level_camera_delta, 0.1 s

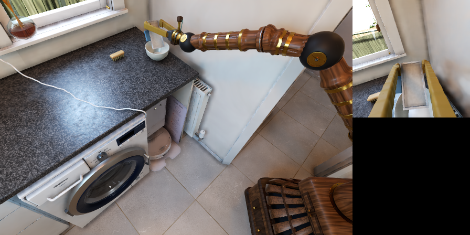R -74 637 1133, -58 20 79, 81 12 57, 84. Camera 1712, 7 81 59, 100 -9 0

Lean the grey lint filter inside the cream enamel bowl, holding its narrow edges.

R500529498502501501490
